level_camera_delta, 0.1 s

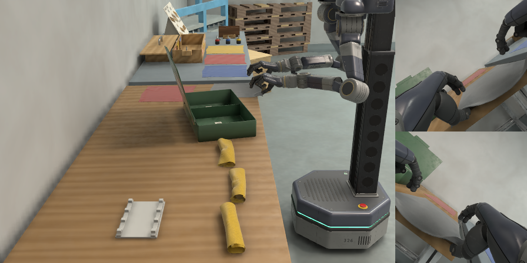R 275 667 2320, -73 68 -10, -67 -73 -9, 58, tips 15 11 124, 24 84 125, 6 84 125, -10 40 66, -21 39 59. L 263 673 2142, -71 68 18, 66 73 -17, 37, tips 15 -21 124, 24 -72 125, 6 -73 125, -10 -40 66, -22 -39 59. Base. Camera 1542, -1 38 92, 100 4 0

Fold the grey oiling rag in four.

R504503501500500500492t500504500i500495500m500495500r500500499l500500500 L503502499500500500492t500497500i500505500m500505500r500500500l501500500 B500500500
